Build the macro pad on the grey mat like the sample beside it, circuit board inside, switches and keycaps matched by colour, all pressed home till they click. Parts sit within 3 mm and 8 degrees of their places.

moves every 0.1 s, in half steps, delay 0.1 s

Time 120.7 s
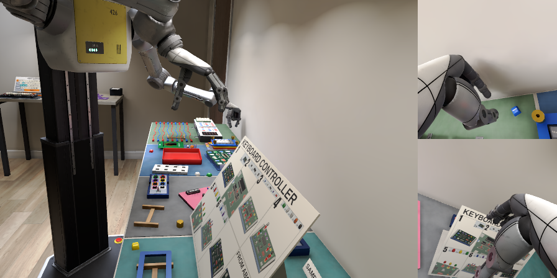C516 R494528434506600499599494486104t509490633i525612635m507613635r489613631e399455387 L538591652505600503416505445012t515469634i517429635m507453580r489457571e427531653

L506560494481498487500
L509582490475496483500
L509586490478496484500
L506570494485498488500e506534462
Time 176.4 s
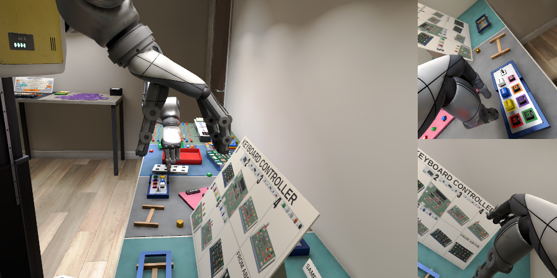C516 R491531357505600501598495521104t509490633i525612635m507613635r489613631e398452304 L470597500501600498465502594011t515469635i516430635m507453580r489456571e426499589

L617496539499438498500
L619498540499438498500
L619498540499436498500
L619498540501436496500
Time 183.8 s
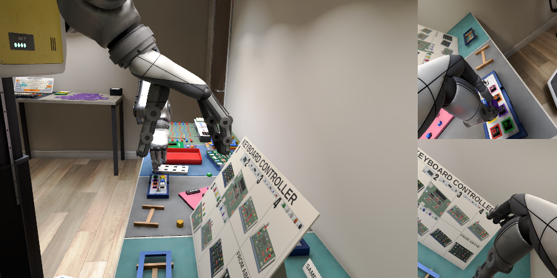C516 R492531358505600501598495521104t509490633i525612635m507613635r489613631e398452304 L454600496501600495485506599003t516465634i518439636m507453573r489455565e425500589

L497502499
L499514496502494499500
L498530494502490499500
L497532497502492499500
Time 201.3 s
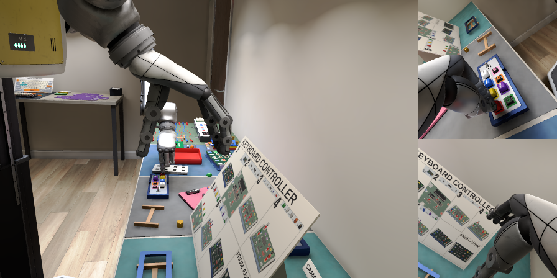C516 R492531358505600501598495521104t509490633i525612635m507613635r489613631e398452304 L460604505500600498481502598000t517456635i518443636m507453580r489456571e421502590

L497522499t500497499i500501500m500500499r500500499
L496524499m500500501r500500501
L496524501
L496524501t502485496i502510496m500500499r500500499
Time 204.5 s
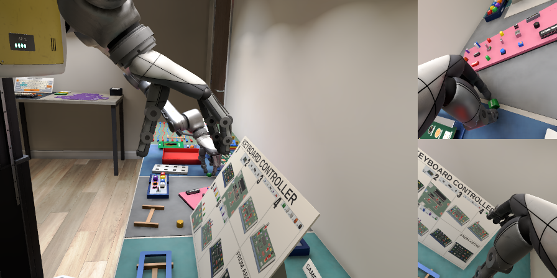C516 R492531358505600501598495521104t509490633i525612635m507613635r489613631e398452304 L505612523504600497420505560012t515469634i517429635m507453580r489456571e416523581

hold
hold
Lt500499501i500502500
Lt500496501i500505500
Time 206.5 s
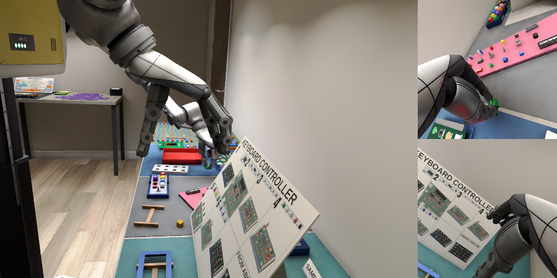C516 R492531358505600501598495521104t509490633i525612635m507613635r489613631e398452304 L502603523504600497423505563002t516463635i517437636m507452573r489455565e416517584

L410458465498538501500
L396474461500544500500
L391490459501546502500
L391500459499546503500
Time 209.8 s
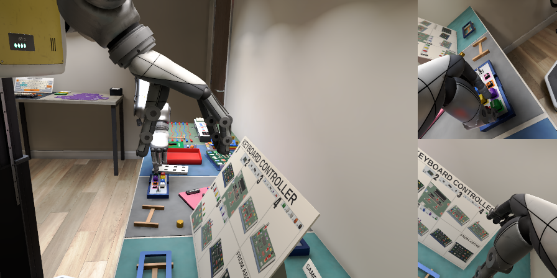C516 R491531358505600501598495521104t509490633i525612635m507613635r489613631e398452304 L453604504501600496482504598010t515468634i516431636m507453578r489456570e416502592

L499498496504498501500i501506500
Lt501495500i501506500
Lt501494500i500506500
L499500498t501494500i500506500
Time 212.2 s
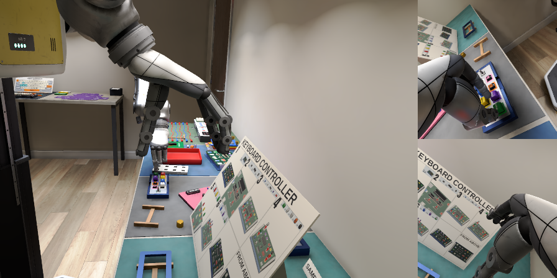C516 R491531358505600501598495521104t509490633i525612635m507613635r489613631e398452304 L453602503501600498481502598011t515469634i516430635m507453580r489457571e416502592

hold
hold
L499498503
hold
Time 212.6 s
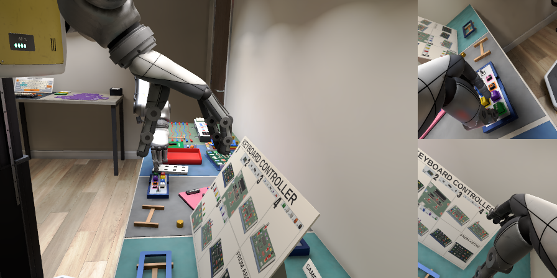C516 R492531358505600501598495521104t509490633i525612635m507613635r489613631e398452304 L453602503500600498481502598012t515469634i516430635m507453580r489457571e416502592

hold
hold
Le495508497
Le475522500
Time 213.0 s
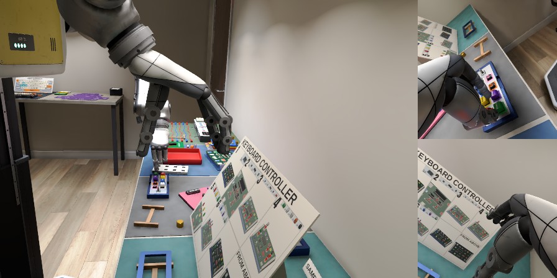C516 R491531358505600501598495521104t509490633i525612635m507613635r489613631e398452304 L453602504501600498481502598012t515469634i516430635m507453580r489457571e416502592

Le457540498
Le448548496
Le442554492
Le438560485
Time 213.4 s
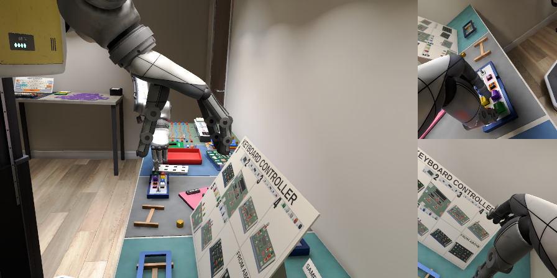C516 R491531358505600501598495521104t509490633i525612635m507613635r489613631e398452304 L453602504500600498481502598012t515469634i516430635m507453580r489457571e405511592

Le433568476
Le430572469
Le429578459
Le429582446
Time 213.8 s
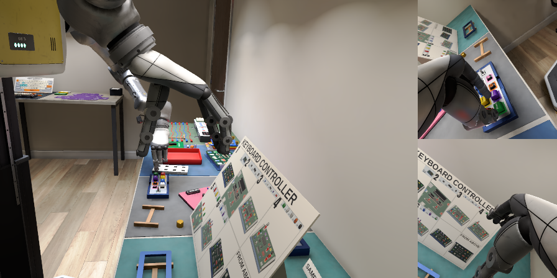C516 R491531358505600501598495521104t509490633i525612635m507613635r489613631e398452304 L453602504500600498481502598012t515469634i516430635m507453580r489457571e394521589

Le436578442
Le462550458
hold
hold
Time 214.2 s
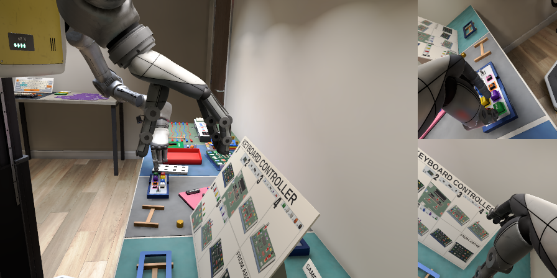C516 R491531358505600501598495521104t509490633i525612635m507613635r489613631e398452304 L453602504500600498481502598012t515469634i516430635m507453580r489457571e381535579

hold
hold
L504480524498494501500
L510464554499486503500
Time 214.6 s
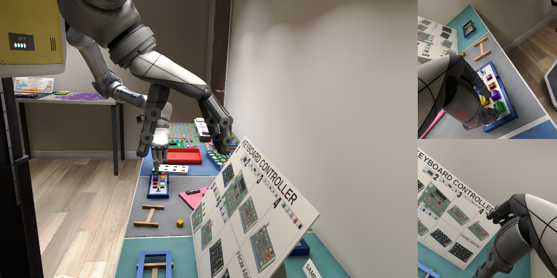C516 R492531358505600501598495521104t509490633i525612635m507613635r489613631e398452304 L453602504500600498481502598012t515469634i516430635m507453580r489457571e381535579

L519468588499478504500e485456537
L525486612497472505500e480456534
L530496625496468506500e479458530
L532500626496466506500
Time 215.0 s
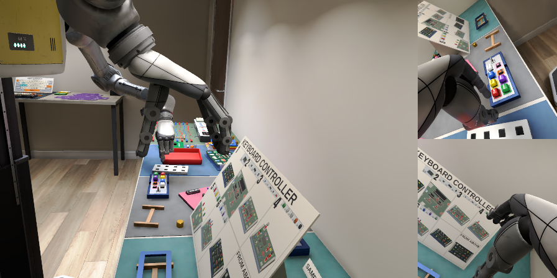C516 R491531358505600501598495521104t509490633i525612635m507613635r489613631e398452304 L457596520498600497467502594012t515469634i516430635m507453580r489457571e378527586

L532500626497466505500
L530500627497466505500
L530498627497466503500
L528498626497468503500
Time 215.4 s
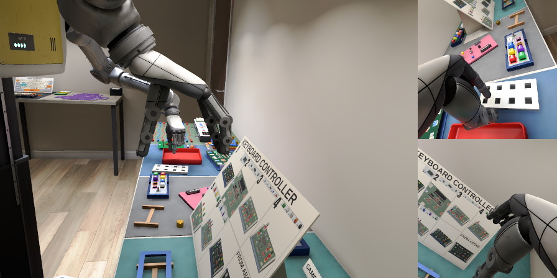C516 R491531358505600501598495521104t509490633i525612635m507613635r489613631e398452304 L464596546495600493445503584012t515469634i516430635m507453580r489457571e375519591

L528500626497468503500
L530500625497466503500
L530500625497466503500
L530498625497468503500
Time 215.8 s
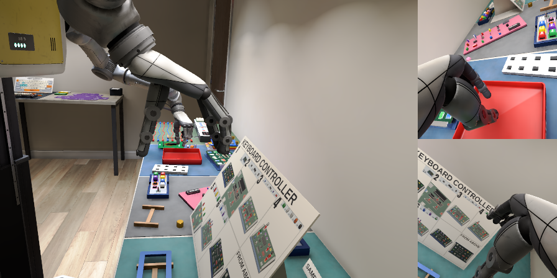C516 R491531358505600501598495521104t509490633i525612635m507613635r489613631e398452304 L471597572495599488427505568012t515469634i516430635m507453580r489457571e376516592

L530498625497468503500
L530502625497466503500
L527518617496468501500
L523534604498472501500
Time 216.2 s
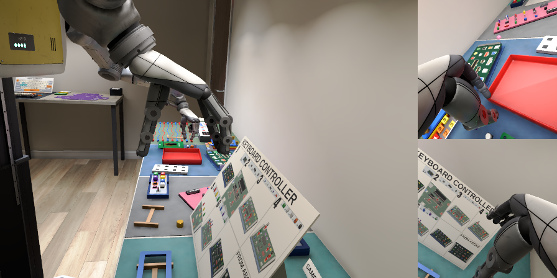C516 R492531358505600501598495521104t509490633i525612635m507613635r489613631e398452304 L477597597496598483413505549012t515469634i516430635m507453580r489457571e384517592

L517542575498480501500
L509538545501488502500
L505524520
hold
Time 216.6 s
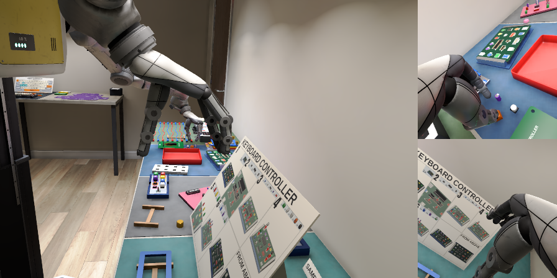C516 R492531358505600501598495521104t509490633i525612635m507613635r489613631e398452304 L482605614498598479407506535012t515469634i516430635m507453580r489457571e398521588

hold
hold
hold
L497498499
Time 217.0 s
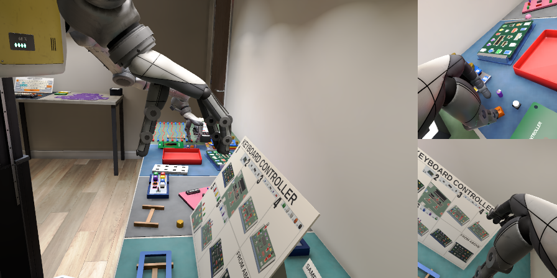C516 R491531358505600501598495521104t509490633i525612635m507613635r489613631e398452304 L482606615498598480406505535012t515469634i516430635m507453580r489457571e399521587

hold
L497496497
hold
L497496497
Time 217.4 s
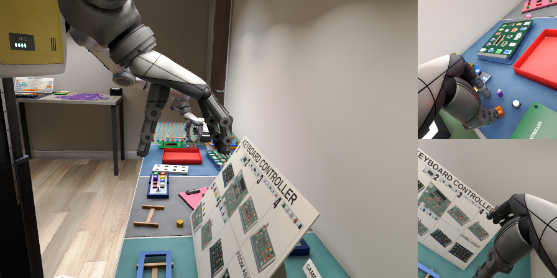C516 R492531358505600501598495521104t509490633i525612635m507613635r489613631e398452304 L482606615498598480406505535012t515469634i516430635m507453580r489457571e399521587

hold
hold
L493516498499498498500
L489532498499496498500
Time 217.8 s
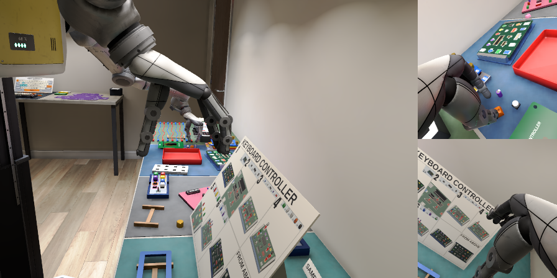C516 R492531358505600501598495521104t509490633i525612635m507613635r489613631e398452304 L482606615498598480406505535012t515469634i516430635m507453580r489457571e399521587

L490534497
L496524499
L497512499
hold
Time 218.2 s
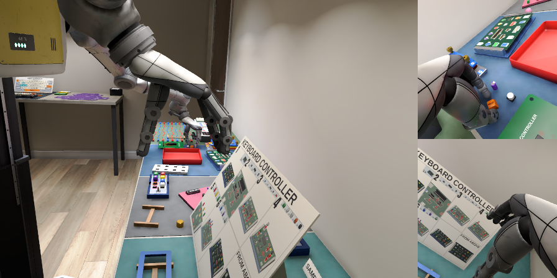C516 R492531358505600501598495521104t509490633i525612635m507613635r489613631e398452304 L481613615499598480406506533012t515469634i516430635m507453580r489457571e402525584

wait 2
Lt500498500i500502500
Lt500496500i500504500
hold
Lt500497500i500504500
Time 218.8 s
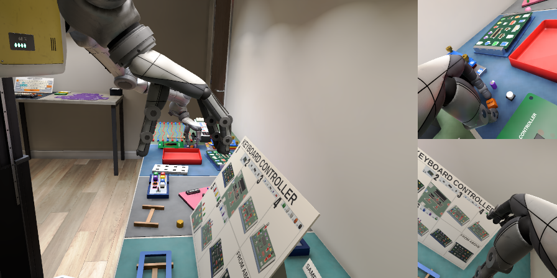C516 R491531358505600501598495521104t509490633i525612635m507613635r489613631e398452304 L480613615499598480406505533008t516467634i517432635m507453580r489457571e402525584

Lt500497500i500504500
Li500504500
Lt500497500i500504500
Lt500498499i501503499
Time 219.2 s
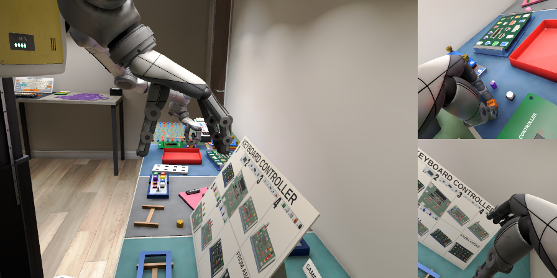C516 R492531358505600501598495521104t509490633i525612635m507613635r489613631e398452304 L480613615499598480406506533004t516464634i517436636m507453580r489457571e402525584

Lt500496499i501504498m500500497r500500497
Lt501494499i501506498
Li500505499m500500496r500500497
L497494499t500495499m500500497r500500497
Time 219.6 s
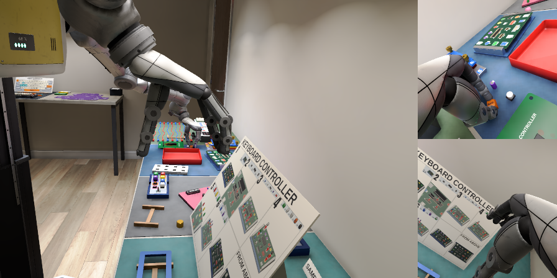C516 R492531358505600501598495521104t509490633i525612635m507613635r489613631e398452304 L480613615499598480406506533003t516464634i517437635m507453577r489457569e402525584

L497488499m500500497r500499497
L497482499
L497466499
L499446498
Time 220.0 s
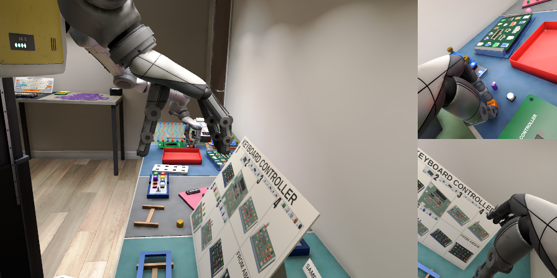C516 R492531358505600501598495521104t509490633i525612635m507613635r489613631e398452304 L480611615499598480406505533002t516464634i517437636m507452574r489456565e400524585

L498436488500498500500
L499438466500496500500e441468526
L498450439500492500500
L500464411500490500500
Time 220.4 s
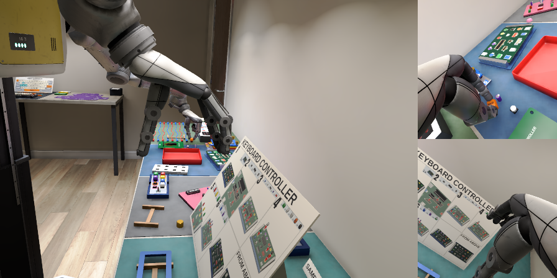C516 R491531358505600501598495521104t509490633i525612635m507613635r489613631e398452304 L481600612499598480405505532002t516464634i517437636m507453574r489456565e390519590

L499480392499488498500
L501490386499486498500
L501496386497486499500
L501498386497486499500
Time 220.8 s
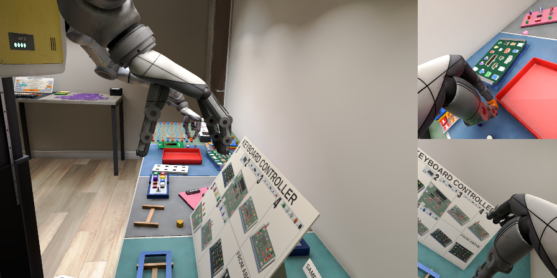C516 R491531358505600501598495521104t509490633i525612635m507613635r489613631e398452304 L481595592500598481403505524002t516464634i517437636m507453574r489456565e377515593

L501500384497486499500
L501498386499486498500e473578446
L502498387499486498500e477588432
L502496387499486498500e484588423
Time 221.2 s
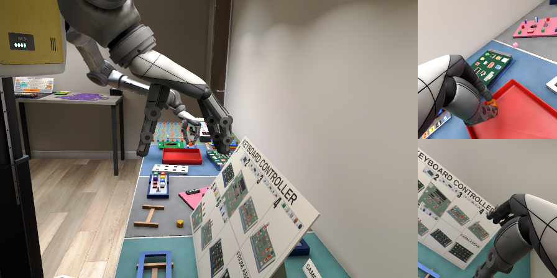C516 R492531358505600501598495521104t509490633i525612635m507613635r489613631e398452304 L481595566502598481401505513002t516464634i517437636m507453574r489456565e369530583

L502498387500486500500
L502500387500486500500
L502500387500488500500
L502498387500488500500
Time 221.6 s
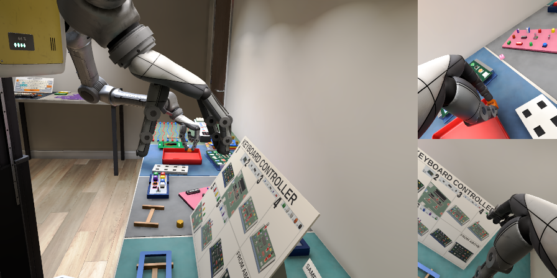C516 R491531358505600501598495521104t509490633i525612635m507613635r489613631e398452304 L482595542505598481400505503002t516464634i517437636m507453574r489456565e368546565

L503500389500486500500
L503504389500486500500
L502516394500488500500
L501534403499490498500
